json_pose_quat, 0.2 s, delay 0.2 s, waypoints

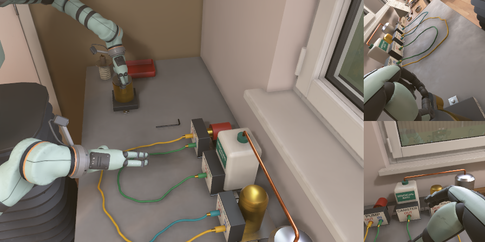R 382 -242 245, 36 70 -61, 89 -45 2, 81, tips 13 -10 103, 18 89 104, 3 90 105. L 389 267 111, -1 2 -100, -33 95 2, 0, tips 13 -31 90, 16 -47 92, 6 -37 53. Base. Camera 404 -759 751, 16 76 -63, 98 -20 1
{"right": {"position": [0.382, -0.242, 0.245], "rotation": [0.224, -0.762, -0.476, -0.378], "gripper": 0.081, "thumb": [0.013, -0.010, 0.103], "index": [0.018, 0.089, 0.104], "middle": [0.003, 0.090, 0.105]}, "left": {"position": [0.389, 0.267, 0.111], "rotation": [0.001, 0.165, -0.986, -0.010], "gripper": 0.000, "thumb": [0.013, -0.031, 0.090], "index": [0.016, -0.047, 0.092], "middle": [0.006, -0.037, 0.053]}, "base": [0.000, 0.000, 0.000]}

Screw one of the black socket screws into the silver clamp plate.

{"right": {"position": [0.382, -0.240, 0.245], "rotation": [0.223, -0.762, -0.476, -0.378]}, "left": {"position": [0.391, 0.266, 0.112], "rotation": [0.002, -0.091, -0.996, -0.004], "thumb": [0.017, -0.045, 0.082], "index": [0.018, -0.033, 0.082]}}
